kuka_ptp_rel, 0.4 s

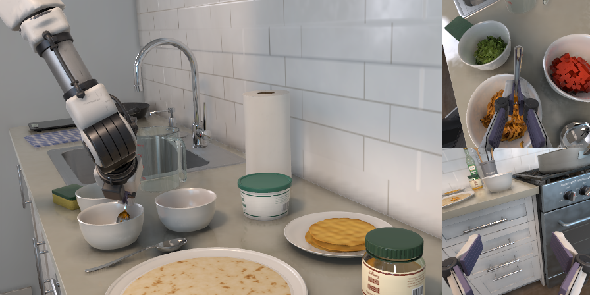R joints 108 39 113 113 -78 -3, 570 -316 923, 85 52 -9, 50 -85 -16, 96. L joints 130 -2 102 -46 -63 136, 486 382 999, -32 67 -67, 95 26 -20, 5. Torso joints 678. Camera 997 -434 1313, -35 91 -23, 94 35 -5

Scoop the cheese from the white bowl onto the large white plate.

R: PTP_REL {A1 0.03, A2 0.07, A3 0.06, A4 -0.05, A5 0.00, A6 -0.06}
L: PTP_REL {A1 3.10, A2 1.98, A3 1.19, A4 4.39, A5 7.91, A6 -12.32}
L: GRIP(0.0)
